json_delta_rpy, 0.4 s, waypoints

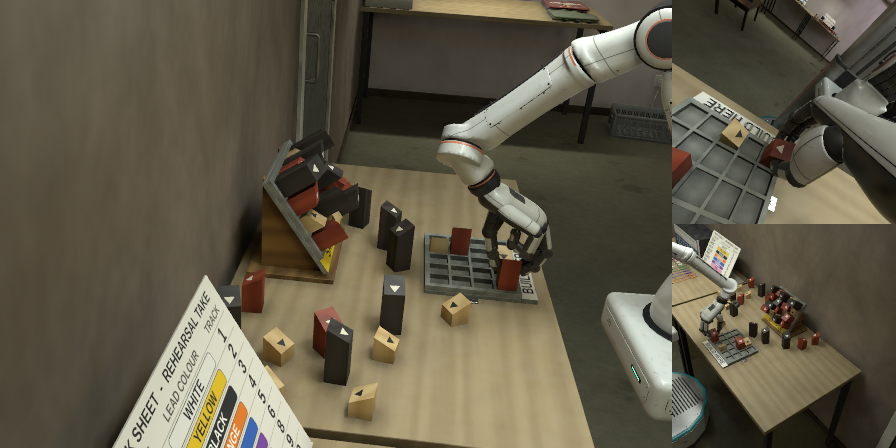R 348 -227 77, -1 -3 -100, -100 7 1, 34, tips 21 39 176, 34 93 178, 9 94 177, -14 60 80, -31 60 72. Base. Camera 698 1163 814, 1 -90 -44, -100 -4 6

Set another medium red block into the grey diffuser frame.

{"arm": {"position": {"x": -0.6, "y": -0.2, "z": -8.4}, "rotation": {"roll": 0.0, "pitch": -0.1, "yaw": 0.2}, "grip": 0.14, "thumb": {"thumb_x": 3.4, "thumb_y": 35.8, "thumb_z": -12.2}, "index": {"index_x": -3.0, "index_y": -19.4, "index_z": -5.9}, "middle": {"middle_x": -0.9, "middle_y": -17.5, "middle_z": -6.9}, "ring": {"ring_x": -0.2, "ring_y": 0.3, "ring_z": -0.2}, "little": {"little_x": 0.9, "little_y": -0.6, "little_z": 0.4}}, "base": {"forward": -0.2, "left": -0.2, "turn_left": 0.0}}
